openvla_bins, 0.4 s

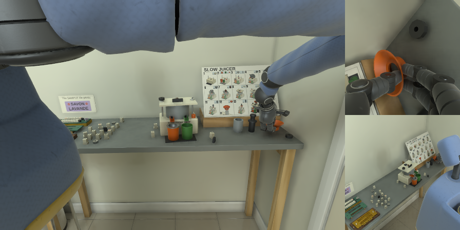R 509 56 945, 48 52 70, -49 83 -28, 0, tips 0 -10 176, 15 7 178, -15 8 178. Base. Camera 426, -4 -94 -33

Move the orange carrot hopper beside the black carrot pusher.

128 124 127 128 128 128 0 128 128 128 128 128 128 128 128 128 128 128 128
